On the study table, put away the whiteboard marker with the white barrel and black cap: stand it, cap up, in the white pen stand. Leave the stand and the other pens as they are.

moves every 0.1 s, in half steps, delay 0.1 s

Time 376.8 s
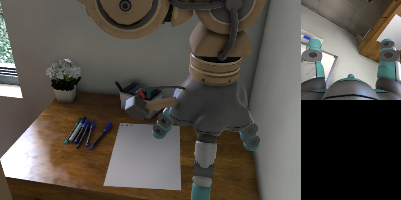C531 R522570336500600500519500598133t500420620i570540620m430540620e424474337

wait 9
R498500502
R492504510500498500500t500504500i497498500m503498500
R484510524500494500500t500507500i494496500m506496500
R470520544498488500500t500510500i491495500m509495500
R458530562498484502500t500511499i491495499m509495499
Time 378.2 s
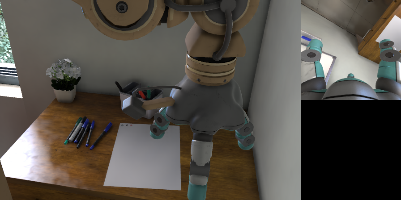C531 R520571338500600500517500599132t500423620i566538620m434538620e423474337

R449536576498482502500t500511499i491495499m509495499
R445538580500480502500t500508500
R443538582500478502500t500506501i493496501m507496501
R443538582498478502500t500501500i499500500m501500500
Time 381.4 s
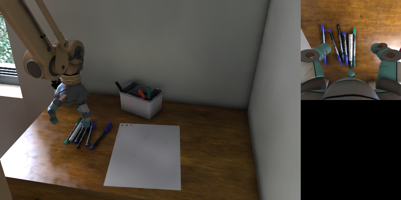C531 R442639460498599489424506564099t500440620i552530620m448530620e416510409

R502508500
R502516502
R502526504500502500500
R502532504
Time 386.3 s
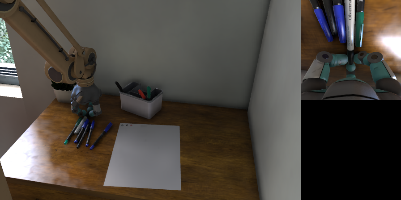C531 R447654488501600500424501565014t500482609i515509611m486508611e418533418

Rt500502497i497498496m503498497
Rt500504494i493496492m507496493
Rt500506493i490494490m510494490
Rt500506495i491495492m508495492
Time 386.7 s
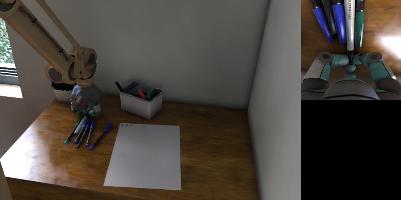C531 R447655489500600500424501565011t500483608i514508610m488507610e418533418

Rm507496493
hold
hold
R500492500
R500478500
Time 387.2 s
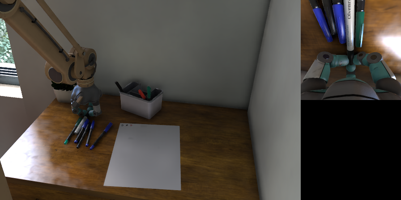C531 R447654489501600500424501565010t500484607i514508609m488507609e418534418

R502456498t500504497i493496494m506497495
R504436498502502500500t500503498i495497496m504498497
R518422496510504498500
R532414492518504496500
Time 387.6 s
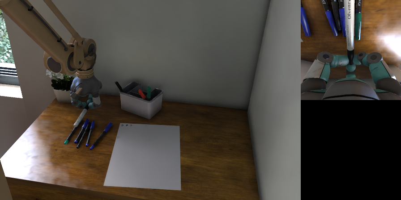C531 R448644489501600501425500566010t500484608i514508610m488507610e417527416

R544410490522506496500
R550408488526506496500t500504497i493496495m506497495
R558410488528506494500t500505496i492495493m507496494
R564416486530508492500i491495492m508496493
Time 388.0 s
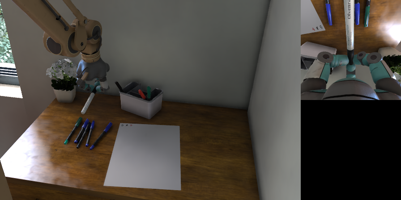C531 R458625487504598518427491568010t500483608i514508610m488507610e419510407

R568426486532508490500
R574436487532508490500
R580448485534508490500
R582460485534508490500
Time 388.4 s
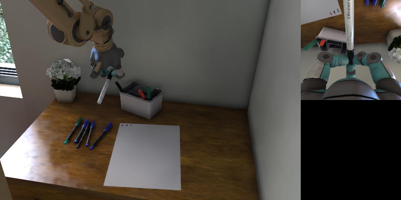C531 R474610484512591539431479569010t500484608i514508610m488507610e422498396

R572470484528508490500
R558476488524506490500
R540482492516504494500
R524490494510504496500i493496494m506497495
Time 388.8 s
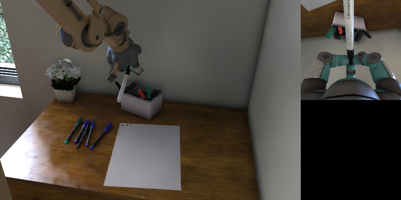C531 R488603481520581556432470567010t500484608i514508610m488507610e427495390

R510496498t500503497i495497495m504497496
R502498500
hold
hold
hold
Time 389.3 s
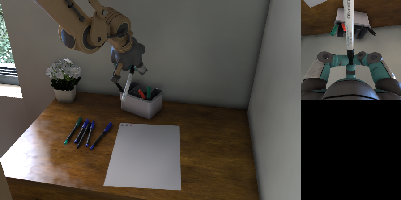C531 R490603481521579558433469567010t500483608i514508610m488507610e428495389

R500498504504500498500t500503499i496497497m503498497
R500498510508502496500t500502499i497497497m502498498
R502498522512506492500i497498498m502499498
R504498532518510488500i498498498m501499499
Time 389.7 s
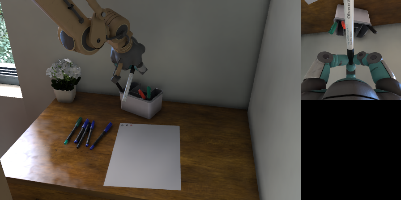C531 R490602482524576560433468567011t500483609i514508610m488507610e428496389

R506498540524514484500t500502499i498498498
R508496544528514480500t500501499i498498498
R508494546528514480500t500502498i497497497
R508496546528516480500i497497497m502498498
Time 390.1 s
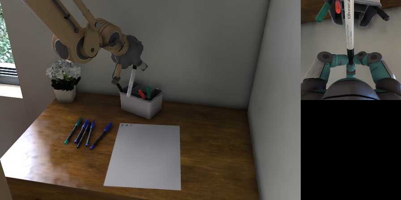C531 R492602491538561570435464567011t500483609i515508611m487507610e427499394

R508496546528516480500i496497497
R506496546528514480500
R506498544526514482500i497497497
R504504540524512484500i497497497
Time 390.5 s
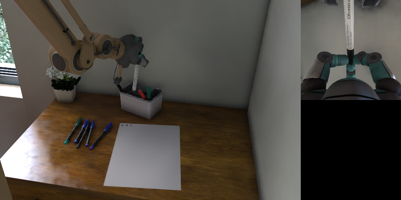C531 R494601502553539575437460566011t500483608i514508611m487507610e426507401

R500522526516508488500i497497497m502498498
R496542510i498498498m501499499
R496546500498502502500t500501499i499498498
R496540496490502510500i499498498m501499499
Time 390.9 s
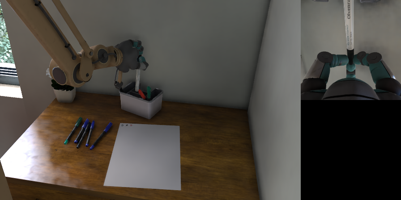C531 R494607506559529575437458565011t500483608i514508611m487507610e427518408

R496532496484502514500i498498498m501499499
R496528496482502516500i498497498m501499499
R496528496480504518500i497497497m502498498
R498528496480504518500t500502499i497497497m502498498
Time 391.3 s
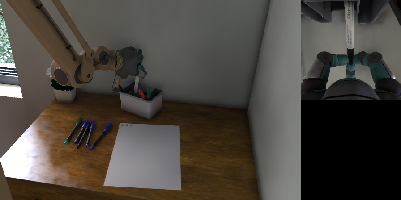C531 R493614506557543570443459571011t500483608i515508610m487507610e427519409

R498526496482502516500i497497498m501499499
R498524496484502512500i497497497m501499499
R498520498490502508500t500502498i497497497
R498518500i497497497m501499500
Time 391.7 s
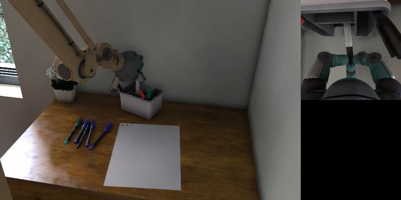C531 R493620505553557563449463577010t500483609i514508611m489507609e427520409

R500516500498500502500i497497497m500499500
R500512498t500502499i498497498m498500502
R500506498i498497498m498500502
Ri498497498m498500502
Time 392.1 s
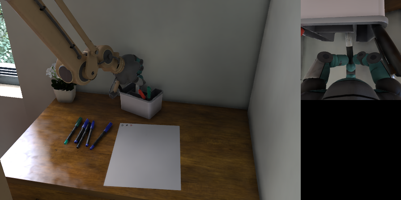C531 R493624505553558562449463578010t500483608i514508611m489507609e427522409

R500500500i498497497m499500501
Ri498497498m499500501
Ri498497498m499500501
Ri497497497m500499500
Rt500501499i498498498m499500500
Ri500499499
Rt500499500i501500499
Ri502501498
Rt500498500i502501498
Ri502501498m499501501
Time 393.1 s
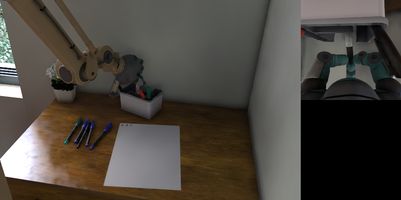C531 R493624505553558562449463578012t500482609i515509610m487507610e427522410

Rt500496500i504502499m495503498
Rt500495501i505503500m491505498
hold
Rt500497501m494503501
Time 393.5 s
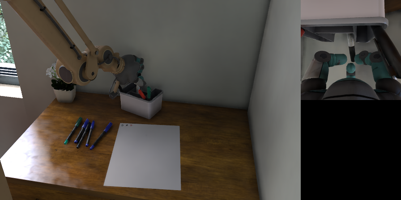C531 R493624505553558562449463578021t500478609i519511609m483510608e427522410

hold
R496488496t500499500
R492476492
R488464486
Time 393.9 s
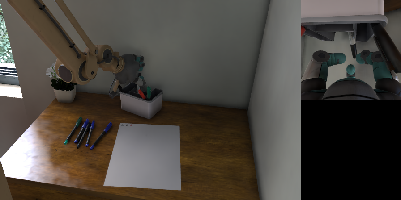C531 R492622504553558562449463578027t500476610i521512609m479512609e427521409

R484458480t500498500i502501500m499501500
R474450468498500502500t500494500i505503500m496503500
R466446460t500491500i507504500m493504500
R462444456496500502500t500491501i508505501m491505501
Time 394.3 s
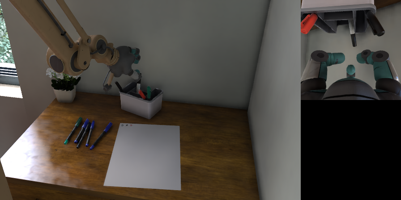C531 R488613499552559562450463578033t500473610i523513609m477513609e424512406

R464448458496500502500
R474462468498500502500
R484476480
R492488490t500499500
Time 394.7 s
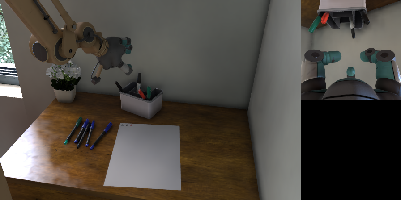C531 R481603491551561560450464579048t500466610i530517610m470517610e419499399

hold
hold
hold
hold
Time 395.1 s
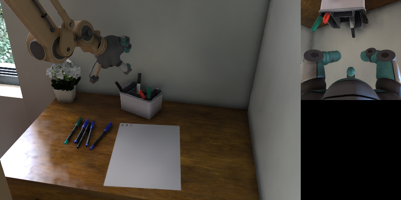C531 R480602490551561560450464579050t500465610i530517610m469518610e418497398

R500500500
hold
hold
hold
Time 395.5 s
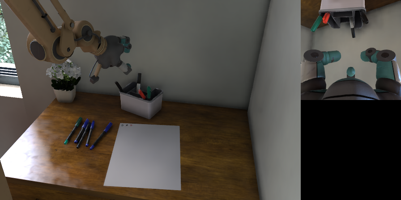C531 R480603491551561560450464579050t500465610i530518610m469518610e418498398

hold
hold
hold
hold
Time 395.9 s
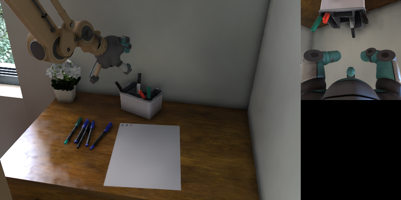C531 R480603491551561560450464579050t500465610i530518610m469518610e418498398

done
